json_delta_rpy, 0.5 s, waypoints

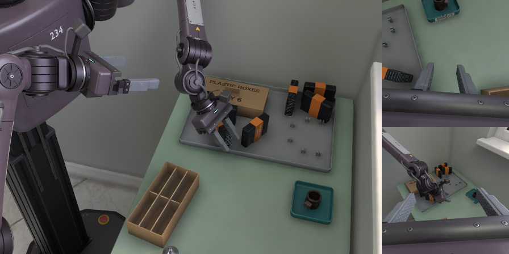R 327 65 478, 29 86 -42, 96 -26 13, 110. L 434 297 129, 61 6 -79, -4 -99 -11, 40. Base. Camera 832 -454 1052, -40 57 -72, 82 58 0

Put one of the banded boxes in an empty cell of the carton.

{"right": {"position": {"x": -0.1, "y": 0.0, "z": 0.0}, "rotation": {"roll": 0.0, "pitch": 0.1, "yaw": 0.0}}, "left": {"position": {"x": 5.3, "y": 104.3, "z": 0.3}, "rotation": {"roll": 0.4, "pitch": -3.6, "yaw": 34.0}}, "base": {"forward": 0.1, "left": 0.0, "turn_left": 0.0}}
